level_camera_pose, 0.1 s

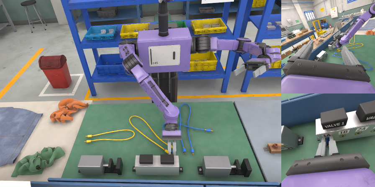R 75 915 588, -6 60 -79, -100 0 7, 12. L 454 611 822, -82 7 -56, -49 41 77, 94. Base. Camera 972, -6 64 76, 100 9 0
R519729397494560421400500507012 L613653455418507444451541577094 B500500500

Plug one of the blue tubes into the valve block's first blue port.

R519729397494560421400500507023 L613653456418507444451541577094
